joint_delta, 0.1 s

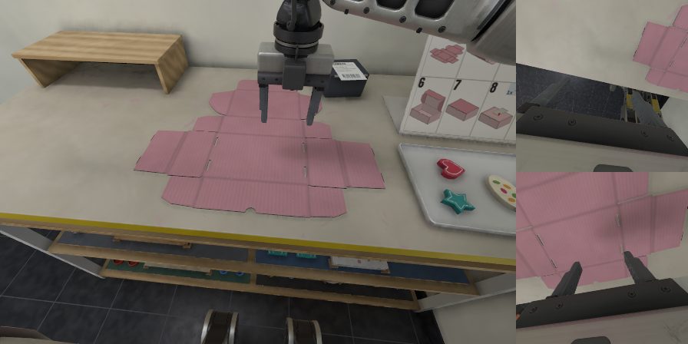R joints 99 14 -88 81 -81 96 -112, 465 -19 125, -1 0 -100, -1 -100 0, 77. L joints -7 121 20 89 121 -100 9, 371 445 260, 0 0 -100, 0 -100 0, 110. Torso joints 349. Base. Head 5 50. Camera 117 7 367, 64 6 -77, 9 -100 0

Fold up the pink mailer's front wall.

R476501485491476477484498 B500500500 E501499
